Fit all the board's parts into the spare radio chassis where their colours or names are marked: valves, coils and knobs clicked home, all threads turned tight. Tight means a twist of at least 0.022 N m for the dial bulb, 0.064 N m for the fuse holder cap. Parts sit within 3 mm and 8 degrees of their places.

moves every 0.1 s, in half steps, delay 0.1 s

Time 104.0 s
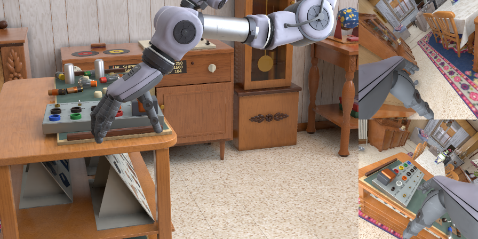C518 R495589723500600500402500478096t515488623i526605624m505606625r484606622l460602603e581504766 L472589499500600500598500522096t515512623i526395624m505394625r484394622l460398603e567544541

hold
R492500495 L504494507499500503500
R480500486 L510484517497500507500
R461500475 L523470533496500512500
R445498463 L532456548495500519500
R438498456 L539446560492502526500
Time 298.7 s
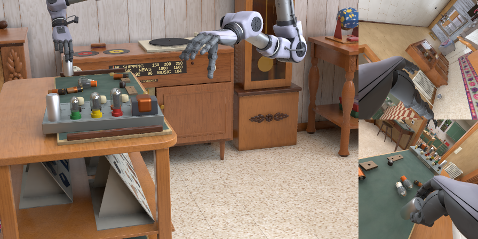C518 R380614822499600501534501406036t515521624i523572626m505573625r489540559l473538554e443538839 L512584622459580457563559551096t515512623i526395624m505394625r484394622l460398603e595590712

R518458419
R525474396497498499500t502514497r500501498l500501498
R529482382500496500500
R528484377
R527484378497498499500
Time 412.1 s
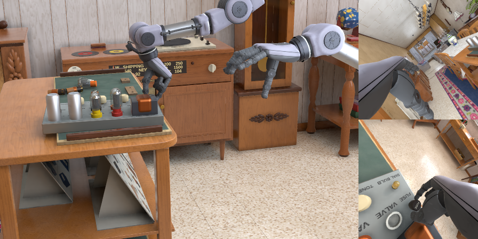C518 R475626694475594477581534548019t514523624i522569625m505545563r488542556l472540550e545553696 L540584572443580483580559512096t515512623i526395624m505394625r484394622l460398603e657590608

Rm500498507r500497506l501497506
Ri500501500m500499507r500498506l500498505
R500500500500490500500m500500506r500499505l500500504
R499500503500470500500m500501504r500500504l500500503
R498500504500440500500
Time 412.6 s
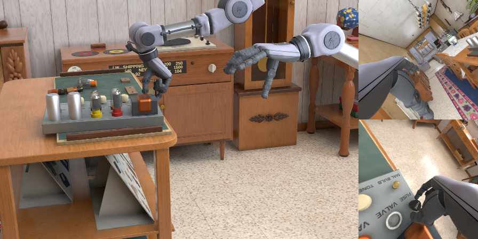C518 R475626694475594476580534550019t515523624i523571625m505543572r489540563l473537557e545554696 L540584572443580483580559512096t515512623i526395624m505394625r484394622l460398603e657590608

R496500505500410500500
R496502505500394500500
R497500502500390500500
R496500500500390500500
R493500500500390500500
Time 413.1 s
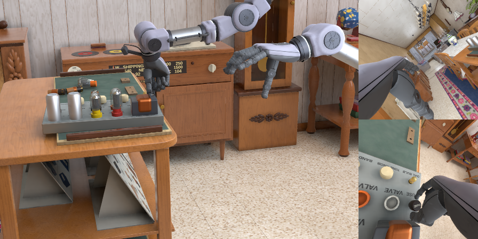C518 R475626695501594466518534592020t515523624i523571625m505544574r489540566l473537559e551561695 L540584572443580483580559513096t515512623i526395624m505394625r484394622l460398603e657590608

R493500500500388500500
R495500499501388502500
R495502499501390502500
R496502498500390500500
R495500496500390500500
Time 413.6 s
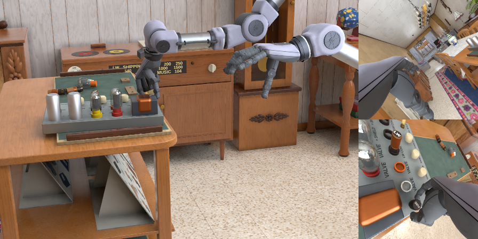C518 R475626695530594485428533561020t515523624i523571625m505544574r489540566l473537559e559570697 L540584572443580483580559512096t515512623i526395624m505394625r484394622l460398603e657590608

R496500493498390501500
R499500494500400500500t501504500i500498500
R499500498500426500500t501505500i500496500
R499500498497454499500t500505500
R499500498497482499500t500504500i500496500
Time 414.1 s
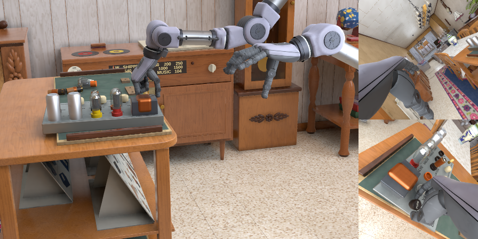C518 R474626695531594515408533480016t515525624i522569625m505544574r489540566l473537559e561572701 L540584572443580483580559512096t515512623i526395624m505394625r484394622l460398603e657590608

Rt499500500i500499500
Rt501504499i500496499
R501500502500512500500t501509498i499492498m500500497r500500497l500500498
R501500502500532500500t501511497i499489497
R502500503500560500500m500500497r500500497l500500497
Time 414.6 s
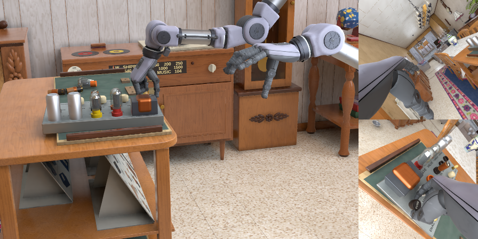C518 R474626695530594516410533473014t515527624i522568625m505544574r489540566l473537559e561572701 L540584572443580483580559512096t515512623i526395624m505394625r484394622l460398603e657590608

R503500505502588499500t502511497i499489497m500500497r500500497
R503500505502606499500m500500497l500500498
R503500505500612500500m500500497r500500497l500500498
R505500504500610500500m500500497r500501497l500500498
R507500503502612499500
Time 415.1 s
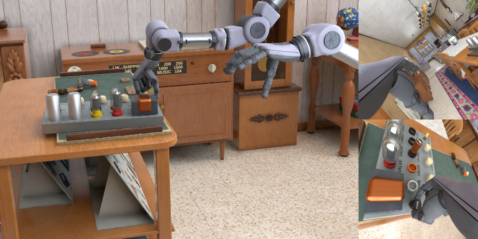C518 R474626695532594489419534549012t514529624i522567625m505544568r489540560l473537555e560571698 L540584572443580483580559512096t515512623i526395624m505394625r484394622l460398603e657590608

R507500503502610499500m500500497r500501498l500501498
R507500500500614500500
R507500500500610500500m500500497r500501498l500501498
R506500499499612498500
R505500497499612498500
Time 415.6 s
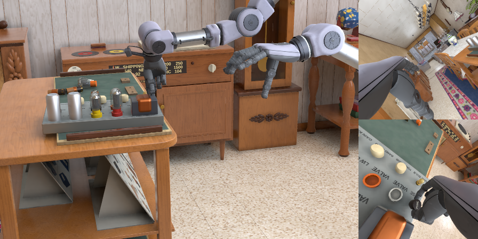C518 R475626695506594466503533594012t514529624i522567625m505544564r488541557l473538552e553563695 L540584572443580483580559512096t515512623i526395624m505394625r484394622l460398603e657590608

R505500497500612500500t503511497m500501499r500501499l500501499
R505498497500598500500
R502498496499572498500
R502500499499544498500
R500500500500518500500
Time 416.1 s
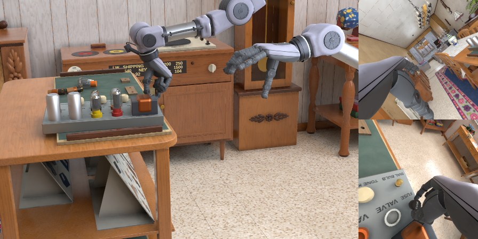C518 R475626694477594475577533554013t515528624i522566625m505545562r488543556l472539551e545554696 L540584572443580483580559512096t515512623i526395624m505394625r484394622l460398603e657590608

hold
hold
hold
R501498502t502506499i500495499
Rt500499500i500499500
Ri500501500
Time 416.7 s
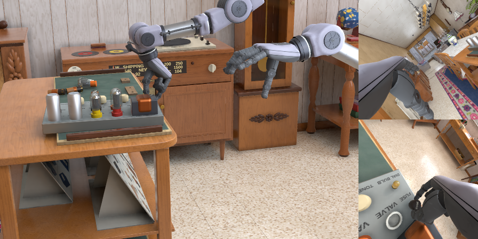C518 R475626694475594477581533548013t515528624i522566625m505545562r488543556l472539551e545553696 L540584572443580483580559512096t515512623i526395624m505394625r484394622l460398603e657590608

hold
Rt500500499i500501500
Ri500502500
Rt500498500i500503500
Ri500502500
hold
Rt501498500m500499503r500499503l500499502
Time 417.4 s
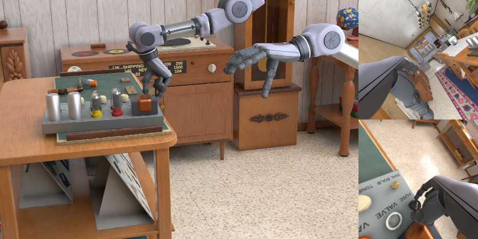C518 R475626694475594477581533548019t514524624i523570625m505545562r488543556l472539551e545553696 L540584572443580483580559512096t515512623i526395624m505394625r484394622l460398603e657590608

R500500500500490500500m500499507r500499505l500499504
R498500501500468500500i500501500m500498507r500499505l500499506
R498500504500440500500m500499507r500499506l500499505
R496500505500412500500m500500505r500499505l500499504
R498500504500394500500m500501504r500499504
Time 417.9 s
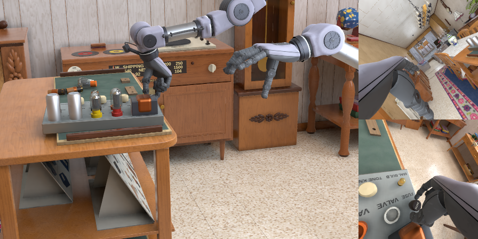C518 R475626694481594471567534566020t515522624i523570625m505543570r488541561l473538557e546555695 L540584572443580483580559512096t515512623i526395624m505394625r484394622l460398603e657590608

R497500502500388500500r500499503l500500502
R494502501500390500500
R493502500500386500500r500500501
R493500500500390500500
R495500499500388500500
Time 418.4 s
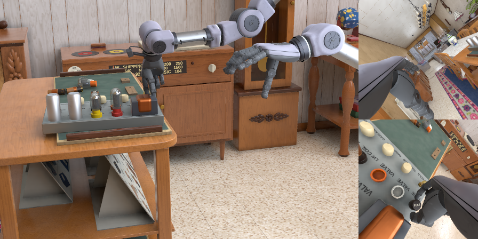C518 R475626695519594471468534589020t515522624i523571625m505544574r489540566l473538560e555565695 L540584572443580483580559512096t515512623i526395624m505394625r484394622l460398603e657590608

R495500499501388502500
R495500496498390501500
R497500495498388501500
R497500495500388500500
R499502494500402500500t500503500i500498500
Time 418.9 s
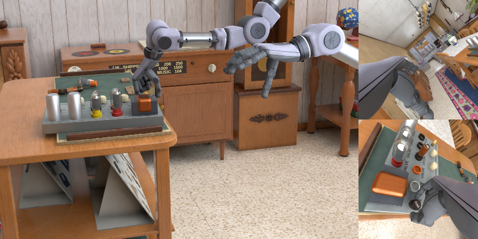C518 R474626695534594502407533516020t515522624i523571625m505544574r489540566l473538560e561572699 L540584572443580484580559512096t515512623i526395624m505394625r484394622l460398603e657590608

R498500497498428501500t500504500i500496500
R499500498498454501500
R500500500500480500500t500503500i500501500
Rt500503500
hold
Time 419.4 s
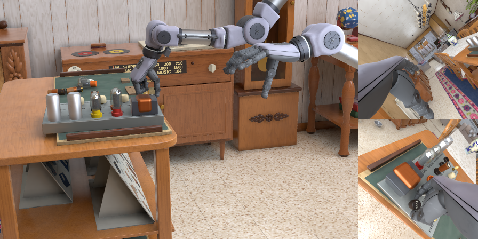C518 R474626695529594518410533471015t515526624i522570626m505544574r489540566l473538560e561572701 L540584572443580483580559512096t515512623i526395624m505394625r484394622l460398603e657590608

R500500500499512498500t500503500
R501500502499532498500t500499500i500499500
R501500502500560500500t500504499i499495499m500500499r500500499l500500499
R502502503500590500500t501506498i500492498m500500497r500500497l500500497
R503500505500606500500t501505499i500494499
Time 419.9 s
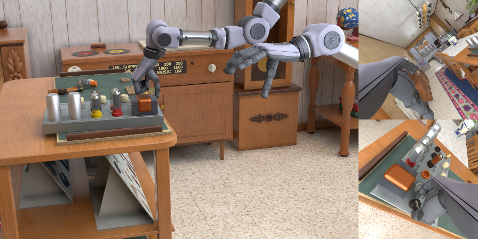C518 R474626695534594506406534502013t515528624i522569625m505544573r489540566l473538559e561572701 L540584572443580483580559513096t515512623i526395624m505394625r484394622l460398603e657590608

R503500505501610502500t501505499i499494499m500500497r500500497
R505500504503610501500t501506499i499493499m500500497r500500497l500500498
R507500503502612499500t501508498m500500497l500500498
R507500503500612500500t501509498i499492498m500500497r500500497l500500498
R507500500500612500500m500500497r500500497l500500498
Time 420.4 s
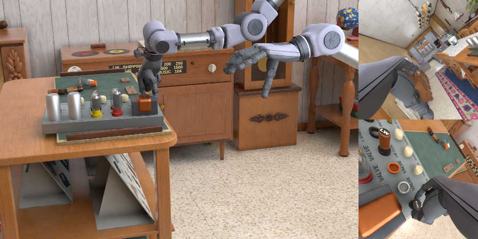C518 R475626695522594474455533583012t514529624i522567625m505544568r489540561l473538555e558568696 L540584572443580483580559512096t515512623i526395624m505394625r484394622l460398603e657590608

R507500500500612500500t502511498i499490498m500500497l500501498
R506500499500612500500m500500497r500501497l500501498
R506500499499614498500m500500497l500501498
R505500497499612498500
R504500495499598498500m500501498r500501499l500501499
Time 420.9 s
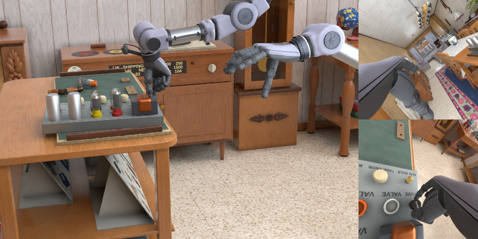C518 R475626694488594468550534580012t514528624i522566625m505544564r488541557l473539552e549559695 L540584572443580483580559512096t515512623i526395624m505394625r484394622l460398603e657590608

R502500496500572500500
R502500499500546500500
hold
hold
hold
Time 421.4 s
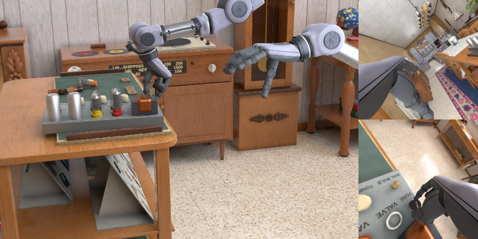C518 R475626694475594477581533548012t514528624i522566625m505545562r488542556l472539552e545553696 L540584572443580483580559512096t515512623i526395624m505394625r484394622l460398603e657590608

R501500502500500500500t502506499i500496499r500501500
Rt500501500i500501500r500499500
R500502500t500499500r500499500
Ri500501500r500499500
Rt500499500i500501500
Ri500502500r500501500
Rt500496500i500504500
Ri500503500
